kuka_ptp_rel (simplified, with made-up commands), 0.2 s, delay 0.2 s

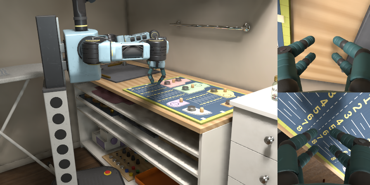R joints 88 11 -90 82 94 -88 96, 446 33 88, -10 5 -99, 90 -42 -11, 22, tips 19 -19 131, 19 19 131, -19 19 131, -19 -19 131. L joints 73 48 -62 63 73 -97 -49, 570 396 87, 0 -1 -100, -50 87 -1, 32, tips 18 24 131, 19 -24 131, -19 -24 131, -19 24 131. Torso joints 596. Base. Camera -67 -1383 506, 26 91 -31, 96 -29 -4

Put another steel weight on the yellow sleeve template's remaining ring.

R: PTP_REL {A1 0.18, A2 -1.11, A3 -0.10, A4 -0.61, A5 -0.05, A6 -0.24, A7 0.54}
R: GRIP(22.0)
L: PTP_REL {A1 -0.35, A2 0.68, A3 0.24, A4 -0.07, A5 0.36, A6 0.38, A7 -0.72}
L: GRIP(31.3)
SET_base({forward 2.6, left 7.5, turn_left 1.44})
